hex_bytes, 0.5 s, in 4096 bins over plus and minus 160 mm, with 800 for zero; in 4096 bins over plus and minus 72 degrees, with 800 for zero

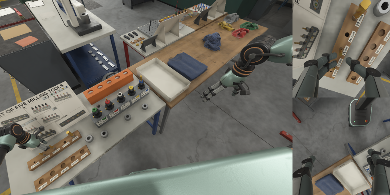R 337 454 327, 0 100 0, -99 0 -16, 126, tips 0 -75 146, 12 74 147, -12 74 147. L -597 756 178, 0 100 1, 87 0 -49, 20, tips 0 19 145, 12 -18 147, -12 -18 146. Base. Camera 875, 0 82 57, 100 0 0

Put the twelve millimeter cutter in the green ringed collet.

8008008008008008000008008008008008008008008008007F77FB8477FA801800D6F800800800800800800800800800800800800
